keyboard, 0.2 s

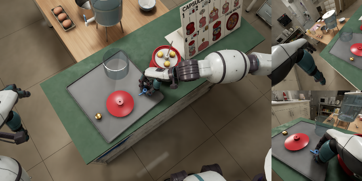R 79 931 361, -31 88 -35, -75 0 67, 6, tips 21 39 153, 24 75 154, 9 54 88. L -335 636 156, 0 100 0, 21 0 -98, 119, tips 21 14 152, 30 -130 154, 6 -130 154. Camera 962, 3 93 36, 100 -3 0

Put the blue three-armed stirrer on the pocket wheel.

R> r1 x6 thumb 0 2 0 middle 0 0 -2
